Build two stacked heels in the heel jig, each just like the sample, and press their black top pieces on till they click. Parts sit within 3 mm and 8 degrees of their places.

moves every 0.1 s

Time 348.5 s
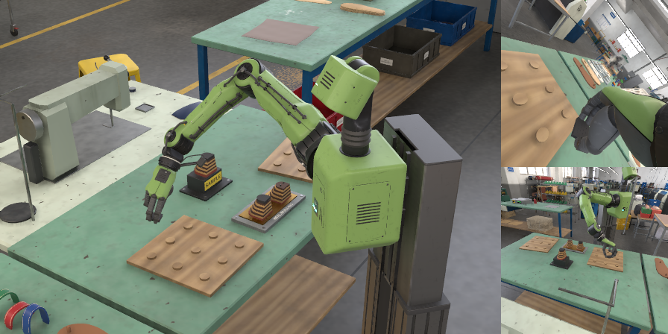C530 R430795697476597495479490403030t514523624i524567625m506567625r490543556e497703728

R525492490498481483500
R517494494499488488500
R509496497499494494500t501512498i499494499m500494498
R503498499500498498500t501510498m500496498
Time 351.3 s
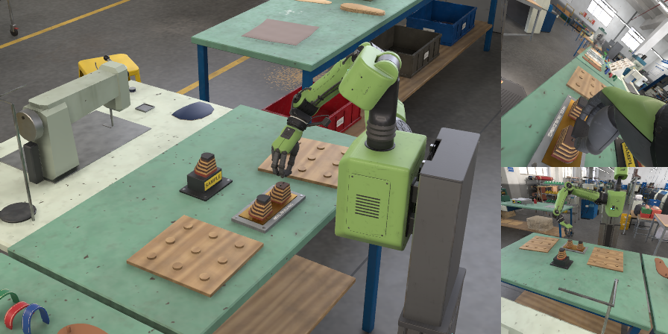C530 R522793755491599495439490421030t514522624i523568625m506568625r490543556e582700747

hold
R498508498503500500500
R496515497506501500500
R496516497507501500500
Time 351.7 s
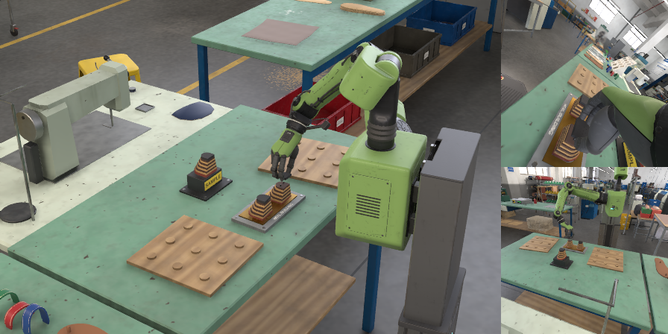C530 R522796754491600499439493421030t514522624i523568625m506568625r490543556e581700747

R497512498506501501500
R499506499
R500502499
hold
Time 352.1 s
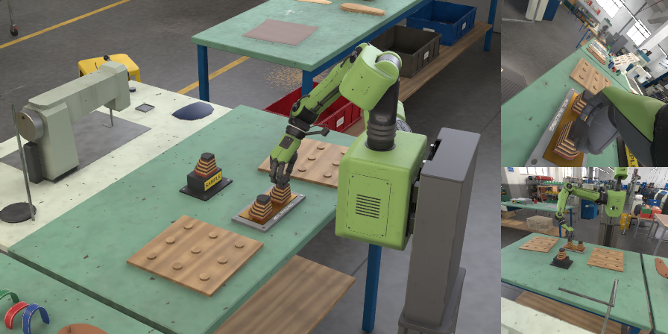C530 R521800754490599504438497422031t514522624i523568625m506568625r490543556e580700747

hold
R499501500501500499500
R499502500
hold
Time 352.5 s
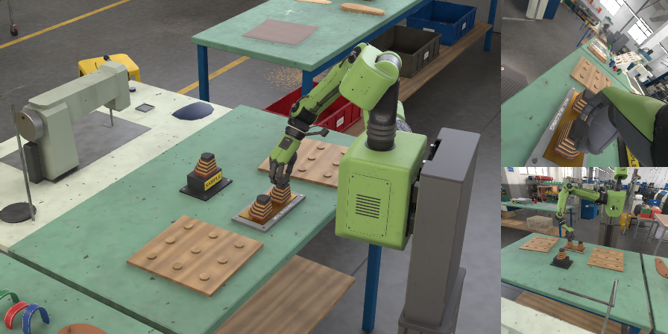C530 R521800754491599505438498422031t514522624i523568625m506568625r490543556e579700747

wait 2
R500501500501500500500
R500503499
R500503499502500501500
R500503499
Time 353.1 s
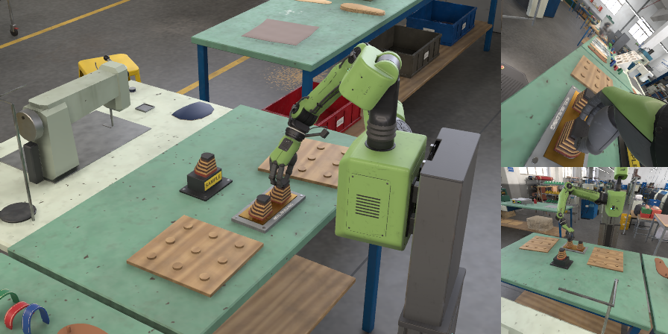C530 R521801754490599507438499422031t514522624i523568625m506568625r490543556e579700747

R500503499501500500500
R500503500501500499500
hold
Rt500512498
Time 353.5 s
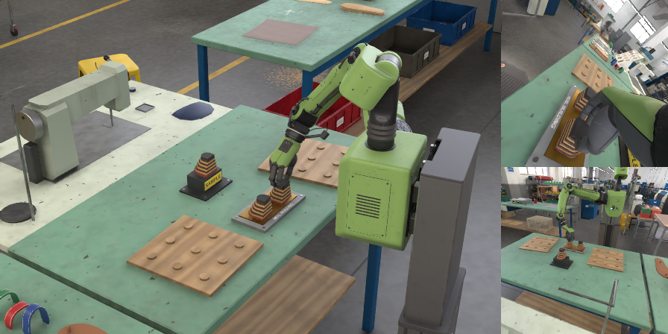C530 R521802754491599508438501422031t514522624i523568625m506568625r490543556e579700747

R500501500t501513497i500494499m500495499
Rt501515497i500493499m500494499
Rt502519495i499491498m500492498
Rt503531490i498485496m499486495r500500501
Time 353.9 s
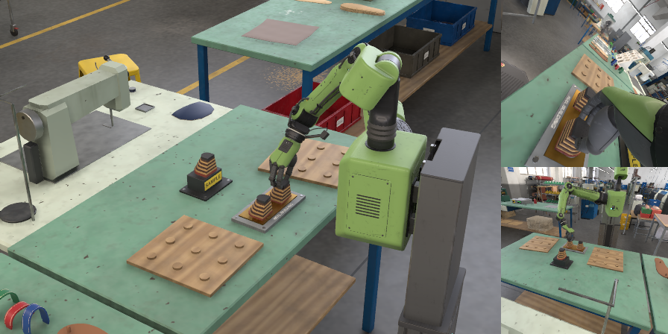C530 R521802754491599508438501422030t513522624i524567625m506567625r490543556e579700747

Rt505538486i497482494m499483493
R500502500501500500500i498482494m499483493
R500504499502500500500i498481494m500482493r500500499
R500506499502500500500t505538485
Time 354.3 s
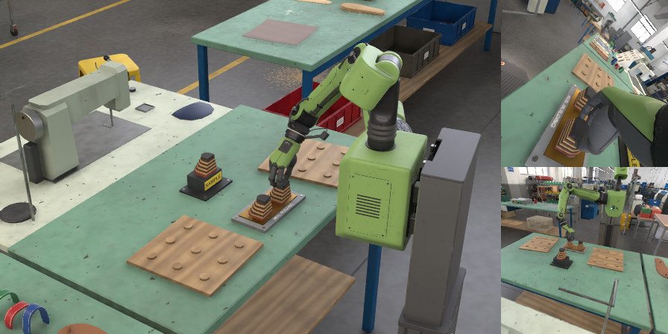C530 R521802754490599510438502422028t513523624i525566625m506566625r490543556e579700747

R501507499502500499500m500483493
R501508499502500499500
R501509499
hold
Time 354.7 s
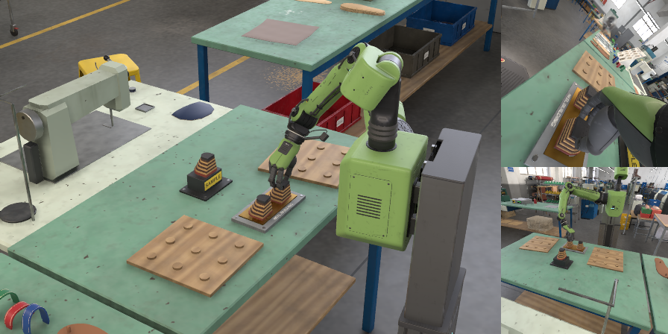C530 R520803754491599513437504422028t513522624i525565625m506565624r490543556e578700747

hold
R502504500499499500500
R502501500497499500500
R502499500497500500500
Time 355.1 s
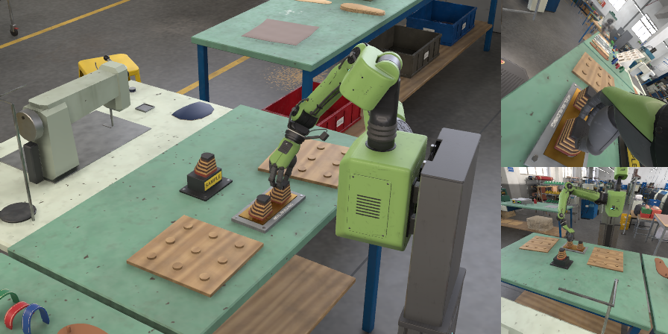C530 R520803754490599510438502422028t513523624i525566625m505565625r490543556e579700747

R502497500497500500500
hold
R500498499t506537486i496481493m500482492
R500499499
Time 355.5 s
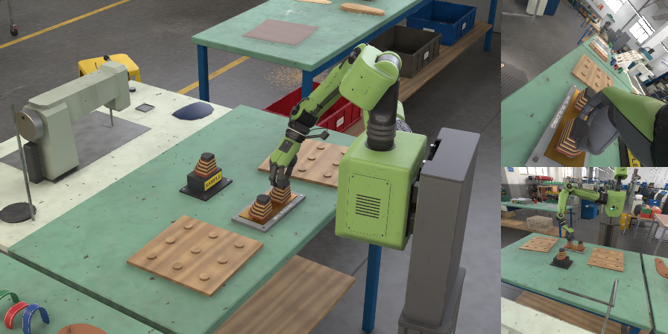C530 R521802754490599508438500422028t513523624i525566625m506566625r490543556e579700747

hold
hold
R500501500501500500500
R500503499
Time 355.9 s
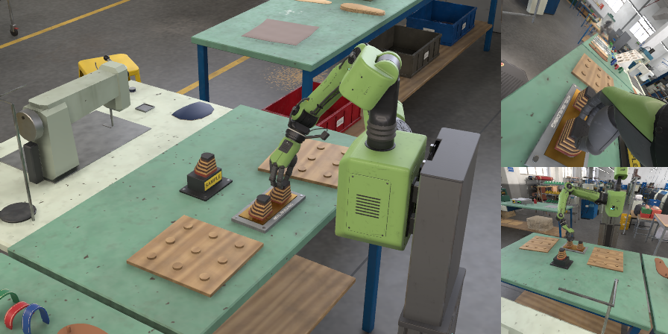C530 R521802754490599509438501422028t513523624i525566625m506566625r490543556e579700747

hold
hold
hold
R500499499
R500497499498499500500
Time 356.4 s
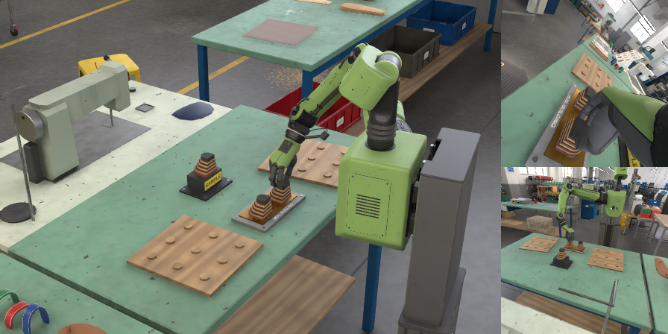C530 R521802754490599509438501422028t513523624i524566625m506566625r490543556e579700747

R501497500
hold
hold
hold
R499502499501500500500
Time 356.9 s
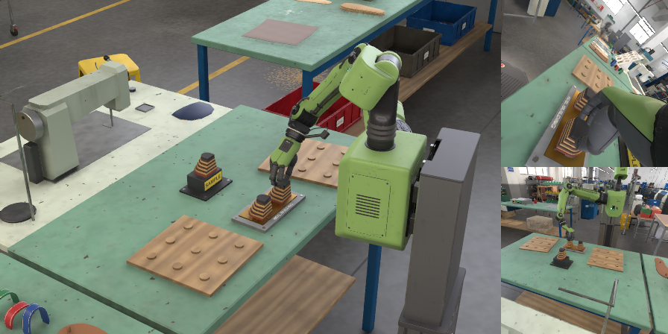C530 R521802754490599508438500421028t513523624i524566625m506566625r490543556e579700747

R499504499502500500500
hold
hold
R500499499
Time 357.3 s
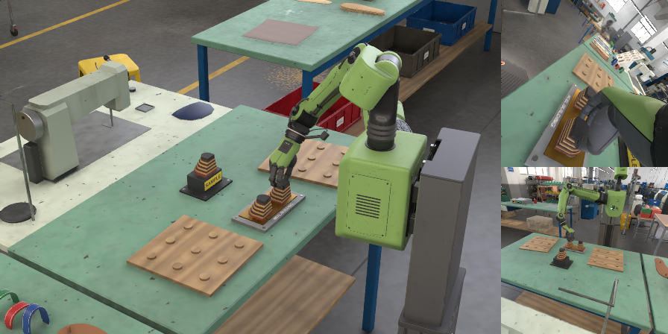C530 R521802754490599510438501421028t513523624i524566625m506566625r490543556e579700747

R500497499498500500500
hold
hold
Rt504537486m499482491
hold
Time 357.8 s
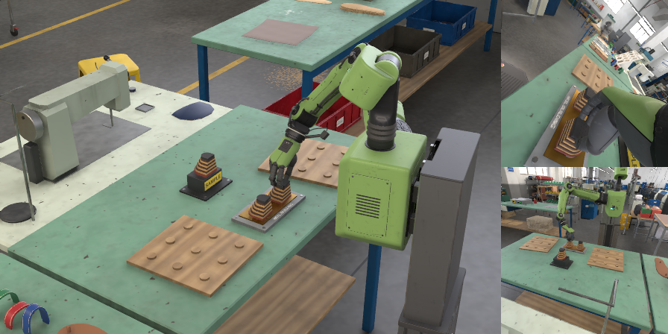C530 R521802754490599508438500421028t513523624i524566625m506566625r490543556e579700747

hold
R500501500501500500500
R501503499
hold
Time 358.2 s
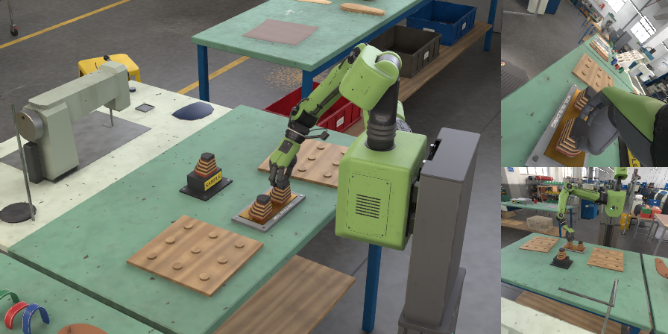C530 R521803754490599509438501421028t513523624i524566625m505565625r490543556e579700747

hold
Rt503529491i498486496m500486494
Rt501510498i499495499m500495498
Rt500499500i500501500m500501500
Rt500498500i500502500m500502500
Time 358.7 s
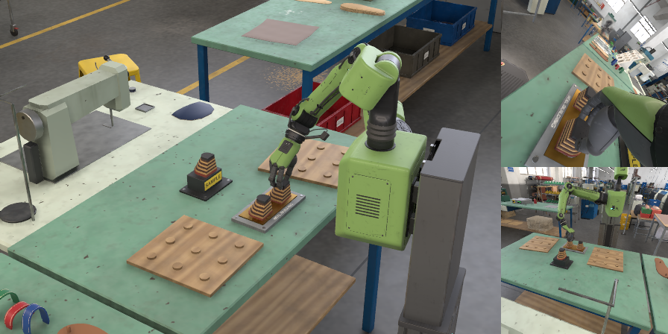C530 R521803754490599509438501421032t512520624i524567625m505567625r490543556e579700747

Rt500498500i500503500m500503500
R500499500t500497500i500504500m500504500
R500494500498500500500t502490499i500512500m500512500r500498504
R498485499495499500500t502485500i500519500m501519500r500497506
